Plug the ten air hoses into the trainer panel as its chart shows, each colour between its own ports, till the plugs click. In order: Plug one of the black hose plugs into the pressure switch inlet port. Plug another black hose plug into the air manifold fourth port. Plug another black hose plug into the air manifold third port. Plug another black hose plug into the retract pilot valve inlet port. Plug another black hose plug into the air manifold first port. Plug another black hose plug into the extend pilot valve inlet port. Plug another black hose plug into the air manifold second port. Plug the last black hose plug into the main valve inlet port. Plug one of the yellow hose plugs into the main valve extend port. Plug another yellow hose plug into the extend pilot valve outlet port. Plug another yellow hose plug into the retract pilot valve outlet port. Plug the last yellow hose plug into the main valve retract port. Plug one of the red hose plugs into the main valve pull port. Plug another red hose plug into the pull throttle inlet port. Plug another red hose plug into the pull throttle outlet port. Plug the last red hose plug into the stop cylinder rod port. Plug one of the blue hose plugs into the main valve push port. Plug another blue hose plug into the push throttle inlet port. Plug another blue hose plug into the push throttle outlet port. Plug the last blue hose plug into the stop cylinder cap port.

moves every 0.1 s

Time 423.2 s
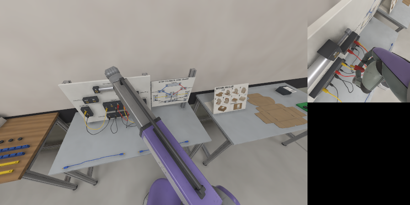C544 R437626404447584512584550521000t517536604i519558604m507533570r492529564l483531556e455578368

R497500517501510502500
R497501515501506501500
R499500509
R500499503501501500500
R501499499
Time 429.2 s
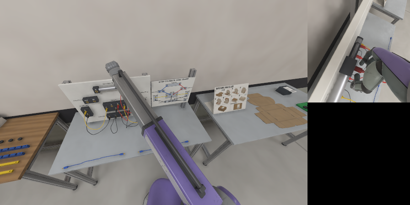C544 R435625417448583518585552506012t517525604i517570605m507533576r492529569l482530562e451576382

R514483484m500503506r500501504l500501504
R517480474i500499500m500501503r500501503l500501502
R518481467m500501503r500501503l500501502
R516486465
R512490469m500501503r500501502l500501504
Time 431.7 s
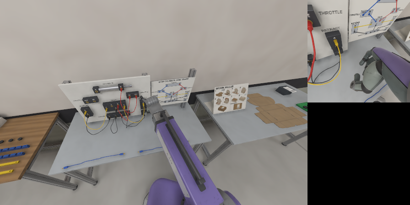C544 R491660385456590498558530575013t517526604i517569605m507537586r492532578l482532570e509610339

R537538511508480498500
R538539516508480499500
R540541515508480500500
R543542510507481501500
R545542505507481501500
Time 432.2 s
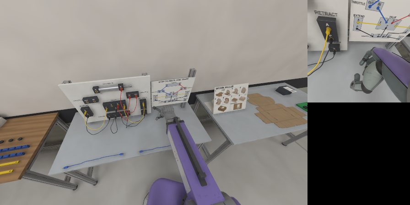C544 R510680390458591495529519594013t517526604i517569605m507537586r492532578l482532570e530628341

R545541498507481501500
R546541492508481501500
R546539484507481502500
R545536478507481503500
R543533472506480503500
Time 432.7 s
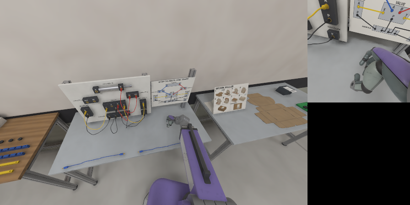C544 R531700385457590492497508600013t517526604i517569605m507537586r492532578l482532570e555647338

R539529469506481503500
R533525473505485502500
R526520480503489502500
R515512490
R507505496
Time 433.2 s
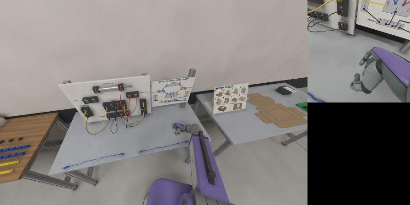C544 R545711374455589489475500597013t517526604i517569605m507537586r492532578l482532570e571659332

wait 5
R500500500
hold
hold
hold
B499502500
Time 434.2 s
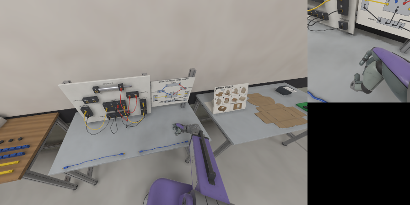C544 R546712374456589488475500597013t517526604i517569605m507537586r492532578l482532570e572659332

B494507500
B488515500
B482523500
B476530500
B471536500
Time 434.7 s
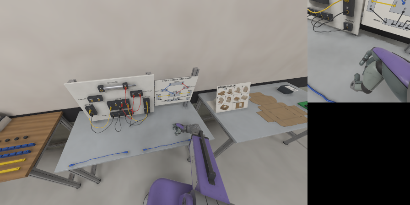C544 R542712372455589487474500596013t517526604i517569605m507537586r492532578l482532570e568659330

B467540500
R499499500 B463545500
B461548500
R499499499 B461549500
B461548500
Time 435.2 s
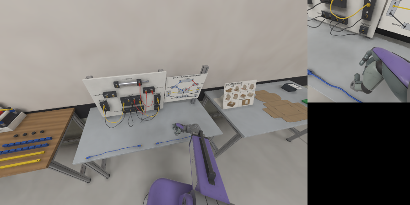C544 R546711367456589488474500597013t517526604i517569605m507537586r492532578l482532570e573658326

B462547500
B465544500
B469539500
B472534500
B477528500
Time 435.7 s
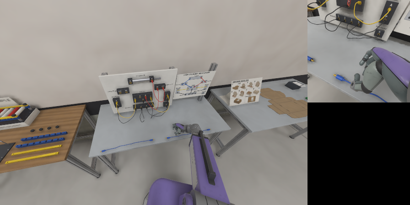C544 R543712373456589488474500597013t517526604i517569605m507537586r492532578l482532570e570659331

B484520500
B491512500
R502500501500499500500
hold
hold
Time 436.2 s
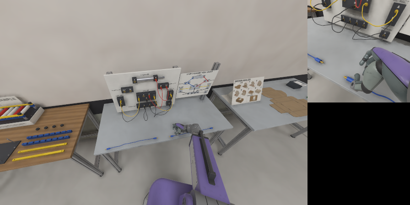C544 R548712375456589487473500596013t517526604i517569605m507537586r492532578l482532570e574659333

hold
R501502498
R502507496
R503516494
R503523494
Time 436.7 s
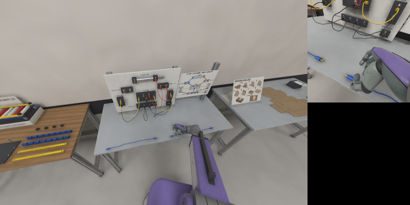C545 R543717369456589487472500596013t517526604i517569605m507537586r492532578l482532570e570664328

R503523496
R502519497
R501511498
R501504499
hold
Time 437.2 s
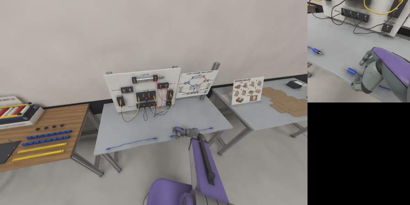C545 R544725368456589487472500596013t517526604i517569605m507537586r492532578l482532570e570670327

hold
hold
R492504497501499499500
R485508495
R486512495
R492513497
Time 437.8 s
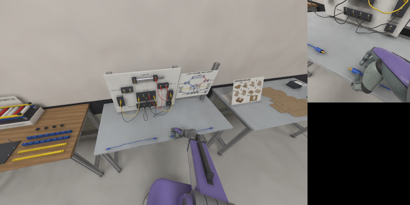C545 R540728366457589487471500596013t517526604i517569605m507537586r492532578l482532570e567672326

R498511499
R500508500
R500506499
R500504499
hold
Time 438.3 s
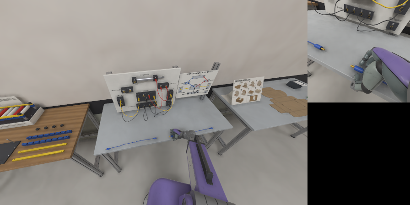C545 R539732366457589488471499596012t517526604i518569605m507537586r492532578l482532570e566676326

hold
Rt501502500
Rt500505500i500496500
hold
hold
R501501500t500502500i500496500
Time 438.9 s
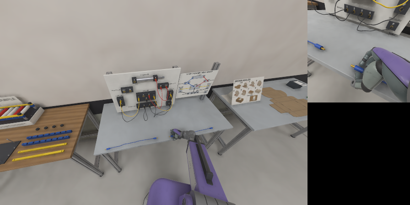C545 R539732366457589487471500596006t518530603i518565604m507537586r492532578l482532570e566676326

hold
Rt500502500i501496500
Rt499503501i500496500
Ri500496500
Rt499503501i500496500
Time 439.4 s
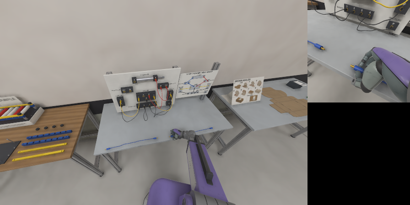C545 R539732366457589487471500596000t518533604i519560604m507537586r492532578l482532570e567676326

Rt499499500i500499500
R500501500t500502499i501497498m500499499r500499498l501500499
Rt500506497i501494496m500498496r500499496l501499496
Rt500508496i501492495l502499496
Rm500498496r500499496l502499496
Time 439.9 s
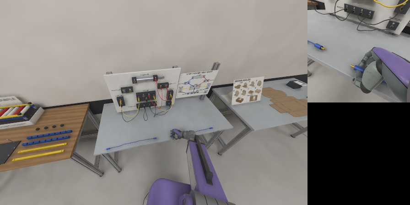C545 R539732366457589487471500596000t518535603i519559603m507535583r492531575l483531566e566676326

Rt500508497i502491495m500498496r500499496l502500496
Rm500498496r500499496l501499496
Rm500499496r500499496l501499496
Rm500499496r500499496l500499496
Rm500499496r500499496
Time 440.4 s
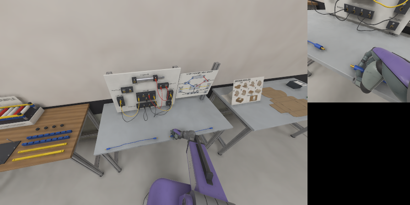C545 R539732366457589487471500596000t518536603i519559604m507533577r492529570l484530560e566676326

R500497500t500511494i502487492m500499496r500499496
R500490500m500499496r500499496l500501499
R497480501500501500500t501510494i502488493m500500496r500500496l500501499
R492471503500504500500t501506496i501492496m500500497l500501499
R481469511500507500500t501504497i501494497m500500497r500500497l501501499
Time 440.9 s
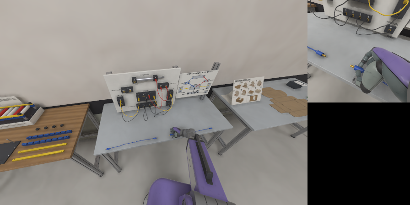C545 R537724367457589489475500597000t518536604i519559604m507532571r492528565l483531557e565670326

R467473521501510500500m500500498r500500497
R455477527501511501500t500506496i501492495
R449481525501511501500t500507495i502490494
R446481521501511501500t500509494i502489493
R444480516501510500500t501510494i503488493
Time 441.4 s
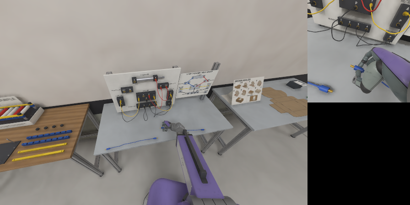C545 R514714379456590497492500600000t518536604i519559604m507532570r492528564l483531556e545661330

R442479512501510500500t501511493i503487491
R442478508501509501500t501512493
R442477503501508501500
R442475498501508501500
R444475494501508501500
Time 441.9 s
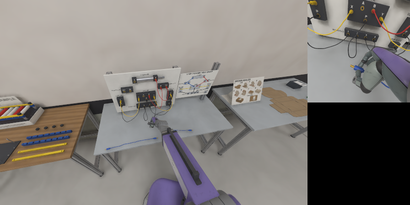C545 R486703381456590504506499600000t518536604i519558604m507532570r492528564l483531556e519653329

R444473490500508501500
R446473487500508501500
R447471483500508501500
R450471479500507501500
R452470476500507501500
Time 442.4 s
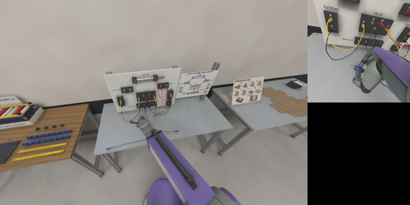C545 R460689374457590509519499598000t518536604i519558604m507532570r492528564l483531556e495642321

R454470472500507501500
R456468469500508501500
R459468465500508500500
R462467463500508500500
R466467459500508500500
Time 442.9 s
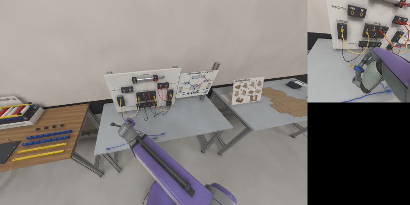C545 R439674358459590516533498594000t518536604i519558604m507532570r492528564l483531556e475630307

R470466457500509501500
R475465455500510501500
R480464454500511500500
R480464459499512500500
R475463470499512500500
